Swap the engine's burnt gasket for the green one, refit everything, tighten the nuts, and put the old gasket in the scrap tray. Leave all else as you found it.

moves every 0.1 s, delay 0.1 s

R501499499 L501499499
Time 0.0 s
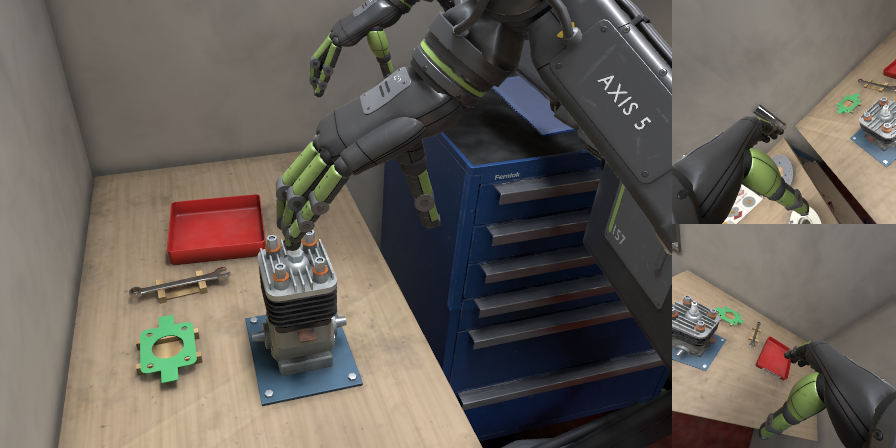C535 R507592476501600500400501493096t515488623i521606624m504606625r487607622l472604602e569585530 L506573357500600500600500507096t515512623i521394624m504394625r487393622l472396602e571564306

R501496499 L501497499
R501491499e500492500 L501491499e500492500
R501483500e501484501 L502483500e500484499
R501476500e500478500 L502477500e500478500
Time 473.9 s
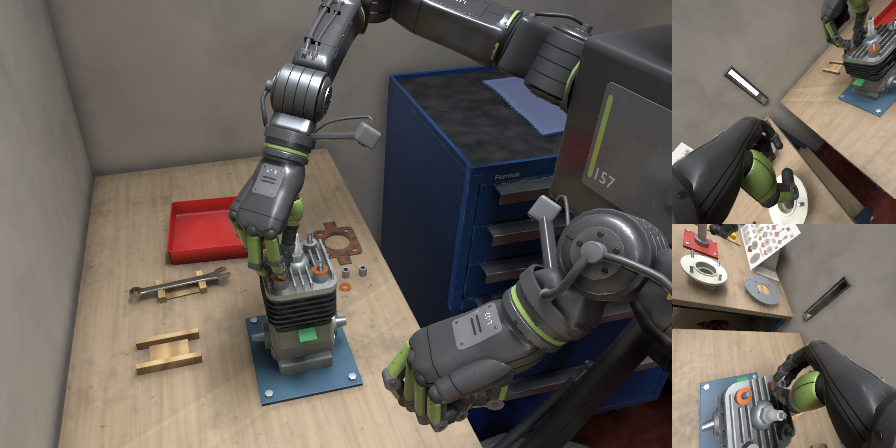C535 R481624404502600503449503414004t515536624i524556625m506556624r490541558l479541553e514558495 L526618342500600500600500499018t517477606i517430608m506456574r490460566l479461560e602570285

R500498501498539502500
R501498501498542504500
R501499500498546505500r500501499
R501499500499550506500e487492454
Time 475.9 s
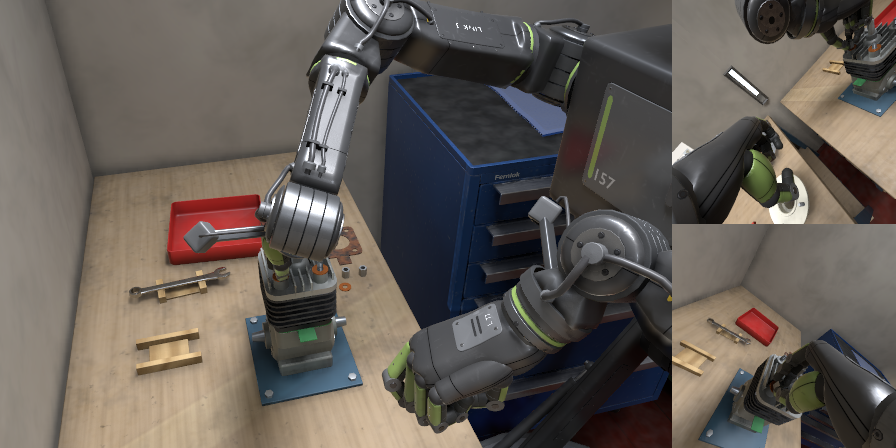C535 R481625403495598520481480596006t514536624i524557625m506557625r490543556l478542551e510557437 L526618342500600500600500499018t517477606i517430608m506456574r490460566l479461560e602570285

R501499502499487499500t500496500i500504500m500504500
R501499502498476499500
R501499503496461498500i500503500r500499501l500499501e500479527
R501499504496450496500m500501500r500497503
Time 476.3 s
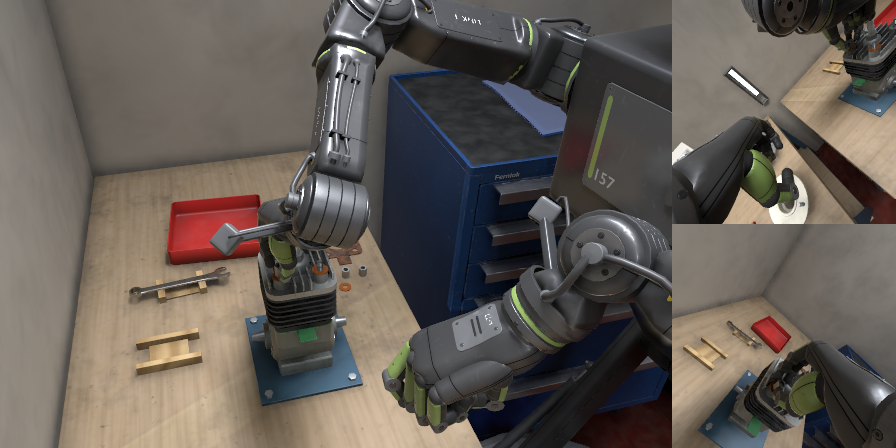C535 R481625403491598515455482587014t514531624i524561625m506561625r490543556l478542551e510554441 L526618342500600500600500499018t517477606i517430608m506456574r490460566l479461560e602570285

R502499504496446495500r500498506l501498505
R501499503496445494500t501500500l500500504e501490560
R500499502497444493500r500500504l500499503
R500499502499445492500m501501500l500500502e507504563
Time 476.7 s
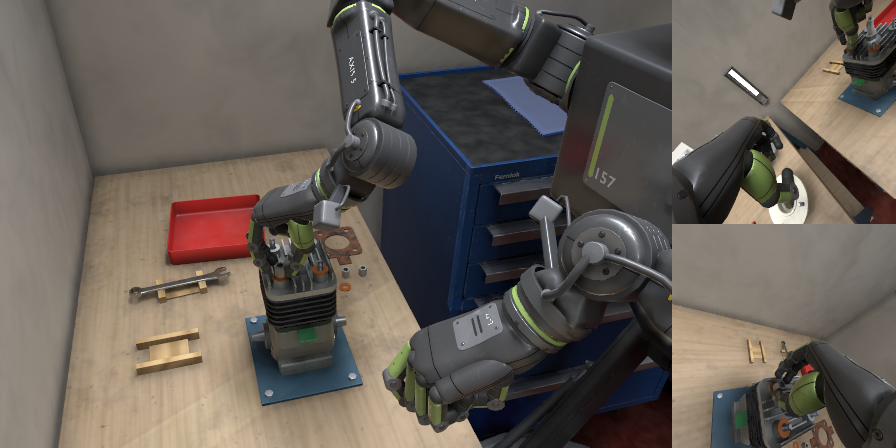C535 R481624403491600502404491525016t515531624i524562625m506562625r490540562l478540555e510546463 L526618342500600500600500499018t517477606i517430608m506456574r490460566l479461560e602570285

R500499502500449493500r500500502
R500499501501452494500r500500502l501500502e509509543
R499500500501457495500r500500502
R499499500501463497500r500500502l500500502
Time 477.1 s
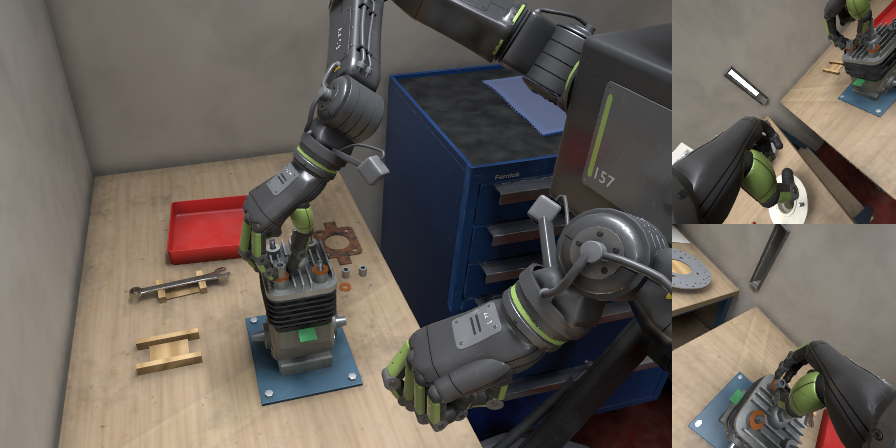C535 R481624404500600500413500451016t515531624i524562625m507563625r490540564l479540557e513549486 L526618342500600500600500499018t517477606i517430608m506456574r490460566l479461560e602570285

R500499500501467498500
R500499500501468499500e499515510
R500499500501466499500e495529510
R500499500501465500500l501499501e493539509
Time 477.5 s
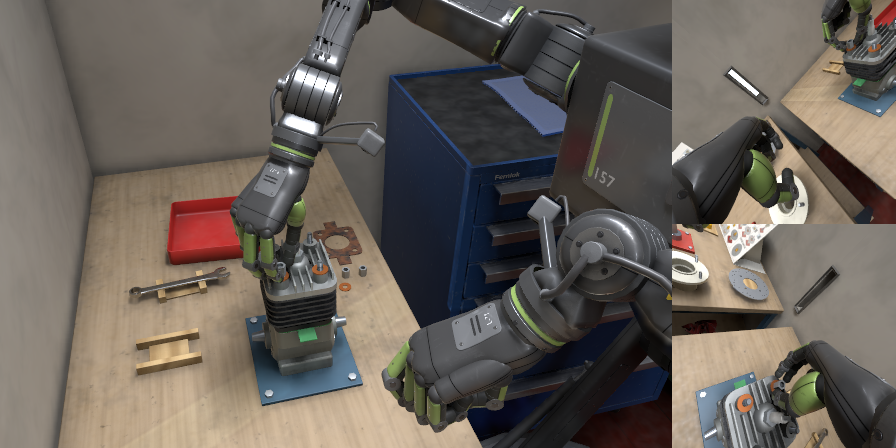C535 R481624403502600502443502418016t515531624i524562625m507563625r490540566l478540559e514553494 L526618342500600500600500499018t517477606i517430608m506456574r490460566l479461560e602570285

R500499501501465500500e492535501
R501500502500462500500
R502499500499459500500
R502499500498456500500
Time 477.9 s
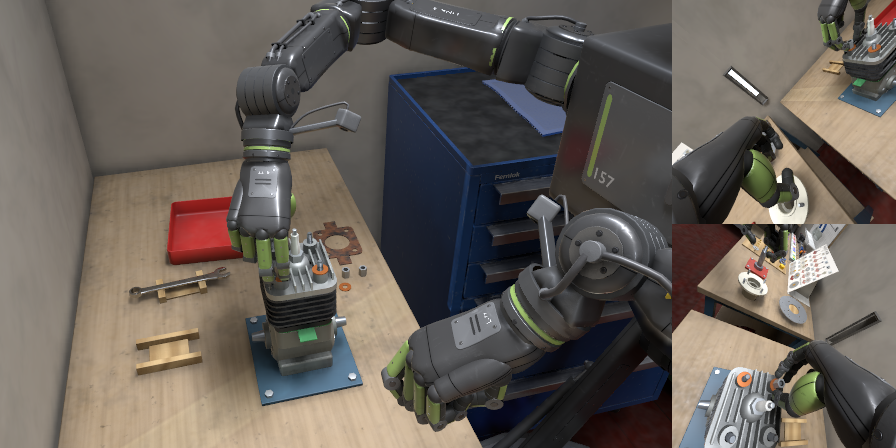C535 R480624404500600503493503400016t515531624i524562625m507563625r490540566l479539560e511567495 L526618342500600500600500499018t517477606i517430608m506456574r490460566l479461560e602570285

R501499501497452500500
R501500501496448498500e486513460
R501499500496445496500
R500499500496448496500
